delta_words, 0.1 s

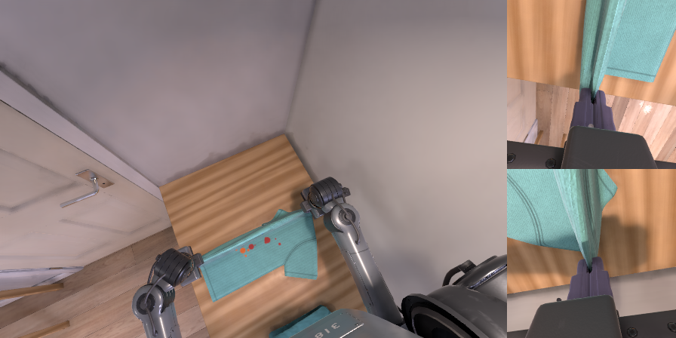R 196 812 167, 0 100 0, -42 0 91, 4. L -192 810 -19, 1 100 1, 43 0 -90, 4. Base. Camera 959, 0 93 36, 100 0 0

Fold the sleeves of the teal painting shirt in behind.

R right 6 up 12 near 14 tipaway 0 close 4 L right 7 up 11 near 14 tipaway 0 open 1
